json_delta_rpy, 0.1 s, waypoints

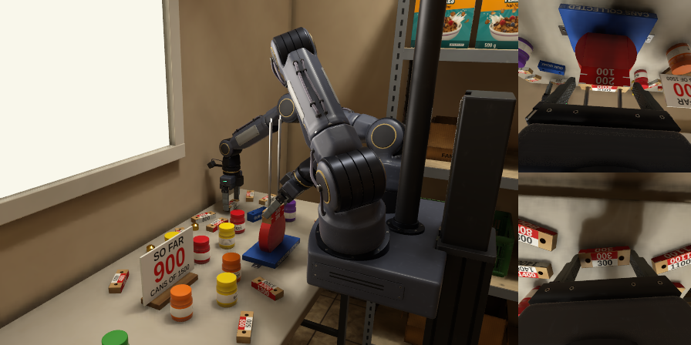R 649 -309 27, 0 0 -100, 13 -99 0, 89. L 352 -80 149, 62 0 -79, 1 100 0, 107. Base. Camera -139 987 626, 44 -85 -30, -89 -46 1

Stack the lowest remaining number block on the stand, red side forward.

{"right": {"position": {"x": -7.3, "y": 8.6, "z": 57.6}, "rotation": {"roll": -0.1, "pitch": -0.2, "yaw": 0.5}, "grip": 0.76}, "left": {"position": {"x": -43.7, "y": 16.1, "z": 23.9}}, "base": {"forward": -0.3, "left": -0.2, "turn_left": 0.0}}
